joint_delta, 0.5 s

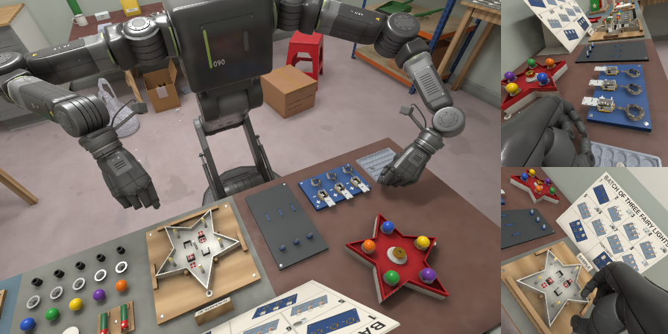R joints 78 88 -78 126 75 -54 23, 398 -328 952, 0 0 -100, 94 34 0, 17, tips 15 24 124, 15 69 125, 7 43 74, -10 40 66, -21 39 60. L joints 75 53 -96 63 139 -62 -60, 488 299 801, -33 -24 -91, -56 83 -2, 1, tips 17 -35 106, 18 -57 108, 7 -44 67, -10 -41 60, -21 -41 54. Torso joints 281. Base. Camera 817 -205 1420, -65 20 -74, 37 93 -8

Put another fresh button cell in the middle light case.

R502501501501502498499500t500500500i500500500m500500500r500500500l500500500 L469472527460553535626499t500497499i500502499m500500500r500500500l500500500 T499 B500500500
